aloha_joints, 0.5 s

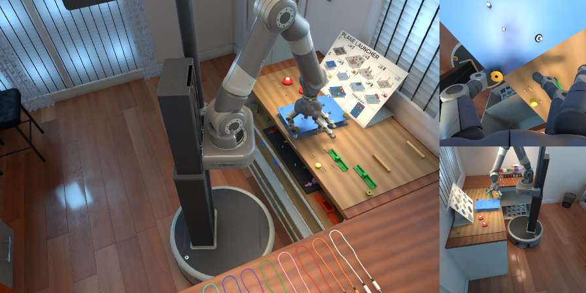R joints -24 20 4 133 -14 30 43, 405 174 881, 2 -2 -100, 95 -30 3, 86, tips 0 -57 176, 30 125 157, 0 53 178, -30 125 157. Torso joints 757. Base. Camera 85 -848 1955, -5 65 -76, 100 1 -5
[-0.425, 0.357, 0.065, 2.323, -0.241, 0.524, 0.753, 0.56, 0.000, -0.057, 0.176, 0.030, 0.125, 0.157, 0.000, 0.053, 0.178, -0.030, 0.125, 0.157, 0.757, 0.000, 0.000, 0.000]

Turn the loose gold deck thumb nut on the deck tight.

[-0.402, 0.415, 0.062, 2.216, -0.253, 0.578, 0.707, 0.54, 0.000, -0.051, 0.176, 0.030, 0.125, 0.157, 0.000, 0.052, 0.178, -0.030, 0.124, 0.157, 0.757, 0.000, 0.000, 0.000]
